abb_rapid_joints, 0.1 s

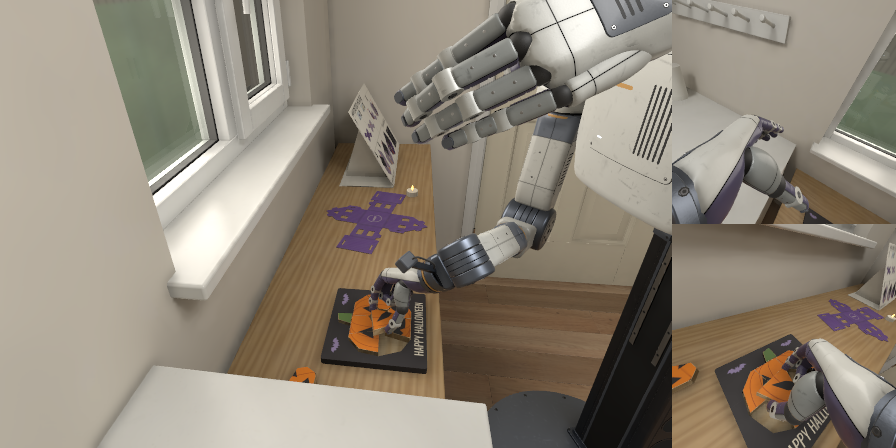R joints 5 0 -40 103 -42 -100 113, 476 -87 783, 42 10 -90, 26 -97 1, 32, tips 15 12 124, 15 76 125, 6 44 69, -10 41 62, -21 40 55. L joints 74 58 -30 136 67 -90 106, 473 171 1268, 38 -66 -65, -89 -44 -8, 96, tips 15 12 123, 21 -106 124, 4 -106 125, -13 -107 122, -28 -104 102. Torso joints 710. Base. Camera 627 504 1355, -11 -85 -51, -99 15 -5
T_ROB_R: MoveAbsJ [5.4,-0.4,-39.6,103.3,-41.8,-100.2,112.6], vmax, fine, tool0;
T_ROB_R: g_MoveTo 32.5;
T_ROB_R: Set_thumb [15.3,12.5,123.9];
T_ROB_R: Set_index [15.1,76.2,125.1];
T_ROB_R: Set_middle [6.3,43.7,68.9];
T_ROB_R: Set_ring [-9.5,40.9,61.8];
T_ROB_R: Set_little [-20.9,40.1,55.4];
T_ROB_L: MoveAbsJ [73.8,57.8,-30.2,135.6,66.6,-90.2,106.3], vmax, fine, tool0;
T_ROB_L: g_MoveTo 96.0;
T_ROB_L: Set_thumb [15.0,12.0,123.1];
T_ROB_L: Set_index [21.1,-105.6,124.2];
T_ROB_L: Set_middle [4.0,-106.2,125.3];
T_ROB_L: Set_ring [-12.6,-106.9,121.5];
T_ROB_L: Set_little [-28.2,-104.4,102.2];
Set_torso [709.8];
Set_base [0.0,0.0,0.0];

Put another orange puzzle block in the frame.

T_ROB_R: MoveAbsJ [8.1,-3.3,-43.7,96.9,-42.6,-105.7,121.0], vmax, fine, tool0;
T_ROB_R: g_MoveTo 17.8;
T_ROB_R: Set_thumb [15.7,16.5,123.6];
T_ROB_R: Set_index [15.7,72.8,125.4];
T_ROB_R: Set_middle [6.3,43.7,69.7];
T_ROB_R: Set_ring [-9.6,40.8,61.7];
T_ROB_R: Set_little [-20.6,40.2,55.3];
T_ROB_L: MoveAbsJ [74.0,57.6,-30.3,135.6,66.5,-90.3,106.4], vmax, fine, tool0;
Set_base [-0.2,0.2,0.0];
